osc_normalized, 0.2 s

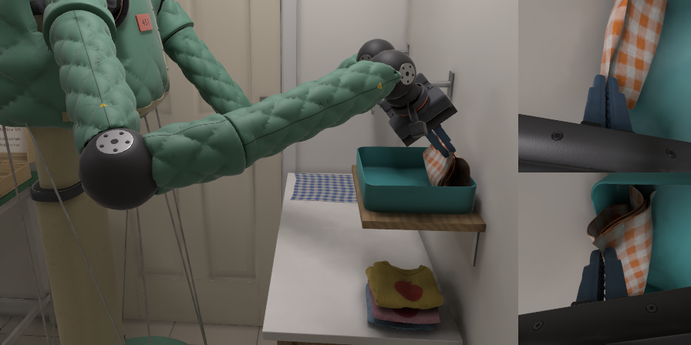R 852 -358 1170, 61 27 -75, -78 0 -63, 4. L 853 -242 1172, 59 -38 -71, -77 0 -64, 2. Base. Camera 585 -1347 1477, -10 93 -34, 99 10 -2

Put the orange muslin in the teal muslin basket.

[-0.064, 0.003, -0.080, 0.005, 0.060, 0.001, 0.89, -0.065, -0.002, -0.081, 0.005, 0.065, -0.003, 1.00, 0.000, 0.000, 0.000]
